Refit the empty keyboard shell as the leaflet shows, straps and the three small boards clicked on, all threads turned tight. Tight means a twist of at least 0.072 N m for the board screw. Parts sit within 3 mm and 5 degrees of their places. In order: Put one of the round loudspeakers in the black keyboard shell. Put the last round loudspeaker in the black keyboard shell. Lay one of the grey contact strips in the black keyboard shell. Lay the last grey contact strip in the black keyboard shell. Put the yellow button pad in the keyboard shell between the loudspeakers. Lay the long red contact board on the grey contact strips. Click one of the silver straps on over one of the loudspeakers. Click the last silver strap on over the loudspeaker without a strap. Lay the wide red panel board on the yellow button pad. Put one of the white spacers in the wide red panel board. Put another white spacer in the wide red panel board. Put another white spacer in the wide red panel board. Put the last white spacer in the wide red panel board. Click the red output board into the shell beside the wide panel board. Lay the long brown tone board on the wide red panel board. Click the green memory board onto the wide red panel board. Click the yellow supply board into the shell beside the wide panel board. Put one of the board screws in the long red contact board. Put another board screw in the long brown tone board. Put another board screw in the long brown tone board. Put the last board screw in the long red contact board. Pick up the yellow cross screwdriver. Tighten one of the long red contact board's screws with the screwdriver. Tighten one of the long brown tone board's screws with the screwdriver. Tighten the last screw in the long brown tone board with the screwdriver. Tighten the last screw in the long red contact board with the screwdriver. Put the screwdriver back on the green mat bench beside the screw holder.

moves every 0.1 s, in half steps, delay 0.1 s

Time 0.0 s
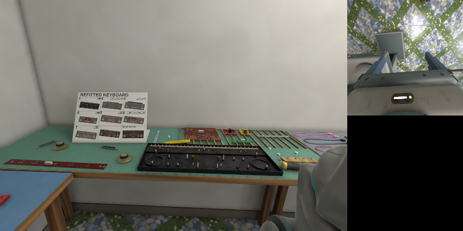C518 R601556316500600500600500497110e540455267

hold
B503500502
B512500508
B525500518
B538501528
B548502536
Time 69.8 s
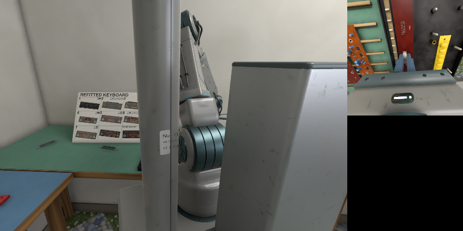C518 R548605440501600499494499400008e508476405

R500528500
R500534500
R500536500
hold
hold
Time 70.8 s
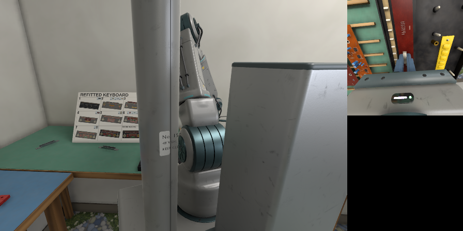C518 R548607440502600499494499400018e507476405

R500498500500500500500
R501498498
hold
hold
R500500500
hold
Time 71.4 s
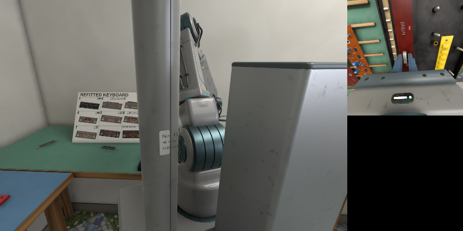C518 R548606440502600499494499400015e507476405

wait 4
R500502500
hold
hold
hold
R500482500
R500464500
R501454498
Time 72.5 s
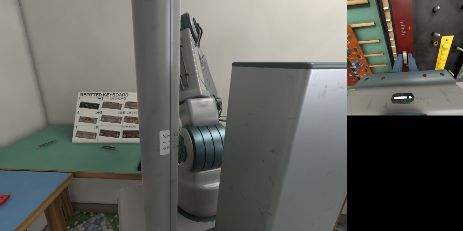C518 R548604441502600499494499400015e507474403

R501458498
R502472501
hold
hold
hold
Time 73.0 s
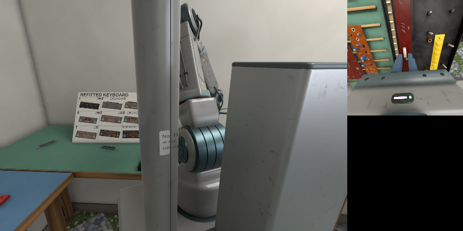C518 R548597440502600499494499400015e506472399

hold
B500500503
B499500512
B498500526
R498500499 B497500541
B497500553
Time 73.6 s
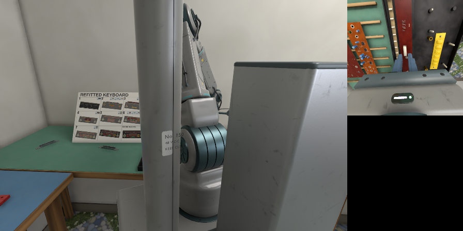C518 R544597441502600499498499400015e502472397

B496500563
R498500499 B495500572
B495500578
B495500582
B495500584
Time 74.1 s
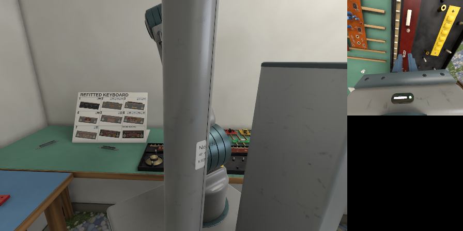C518 R518597440502600500522499402015e488472388

B494500583
B495500579
B495500572
B496500563
B496500553
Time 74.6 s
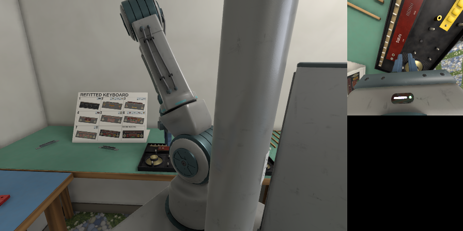C518 R490597433502600500547499412015e475472374

B497500541
B498500527
R501500502 B500500513
B505500508
R501500502 B515500515
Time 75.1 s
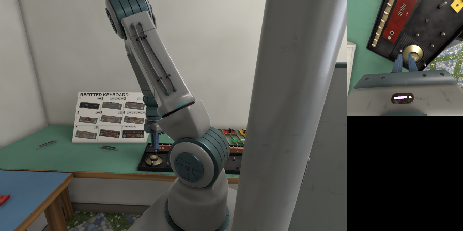C518 R480597428502600501557499418015e472472369

B528501530
B542502546
B553503557
R497500499 B561503565
B566504570
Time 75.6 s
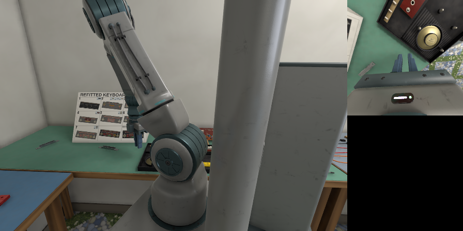C518 R451597429501600501567499426015e447472370

B568504574
B568505575
R499500498 B565504571
B559504564
R500500500 B551503554
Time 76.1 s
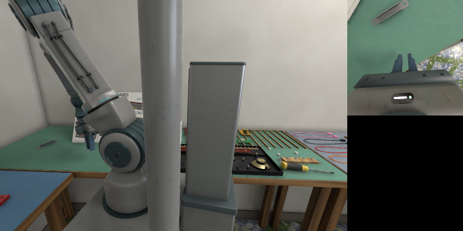C518 R397597421502600501584499446015e409472363

B540502543
B528501528
B514501513
R504498503
hold
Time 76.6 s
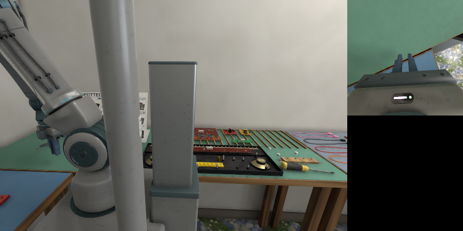C518 R373597413502600501589499455015e395472358

hold
hold
hold
hold
B500500500 E497500
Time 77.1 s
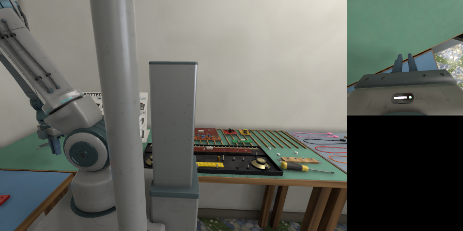C518 R374597413501600501589499455015e396472358

E482500
E456500
E423500
E391500
E364500
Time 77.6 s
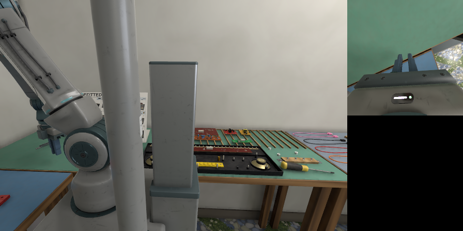C518 R374597413501600501589499455015e396472358

E344500
E334500
E333500
E343500
E361500
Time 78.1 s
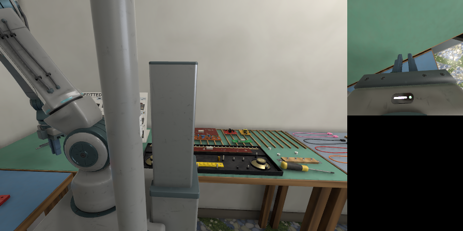C518 R374597413501600501589499455015e396472358

E387500
E421500
hold
hold
hold
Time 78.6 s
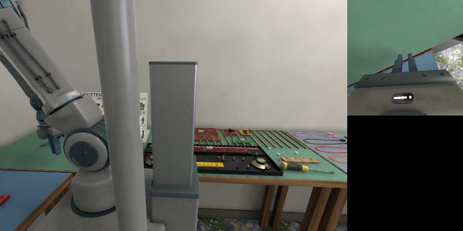C518 R374597413501600501589499455015e396472358

hold
hold
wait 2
R487498515
R467498531
R442496556
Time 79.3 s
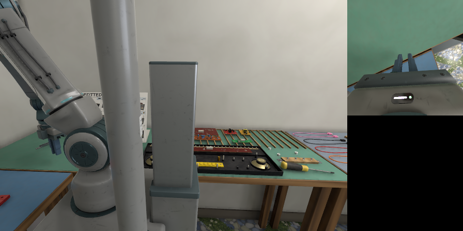C518 R373597415501600501589500455015e394473359

R423496573500502500513
R411494586
R408494590
R406494590500500502500
R408494590
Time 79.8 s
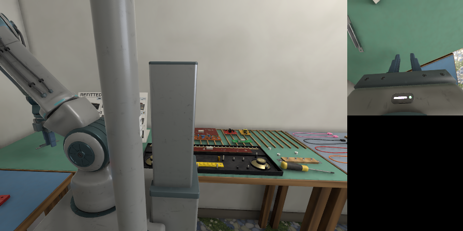C518 R353596434502600501589499454028e381487370

R408498590500502502500
R409506586
R417524579
R429542569500500502500
R454552544
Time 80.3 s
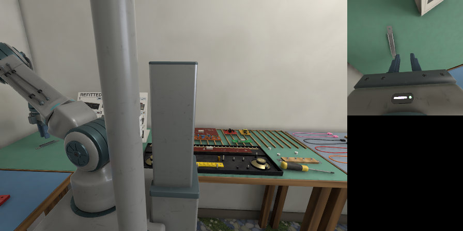C518 R331599456501600500589499454028e372509387

R477548521
R492528506
hold
R500502500
hold
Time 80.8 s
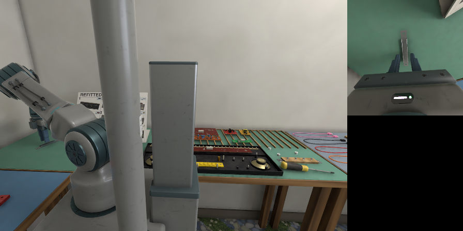C518 R326607460500600500589500454028e370515390

R500500500
R502504504
R506514512500502500500
R507524514
R504530508
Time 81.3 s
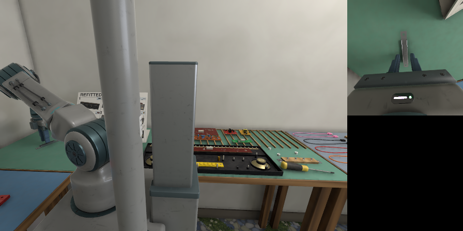C518 R327609462500600500588500453028e371517392

R500526502
hold
hold
hold
R500500500500502500472
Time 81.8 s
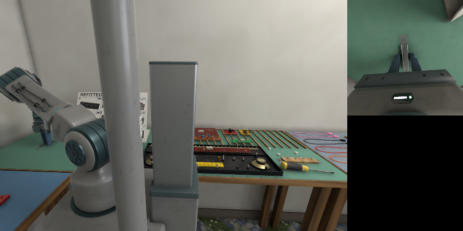C518 R327613462500600500588500453028e370519393

hold
hold
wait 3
R502476500
R506452498500498500500
R526420493
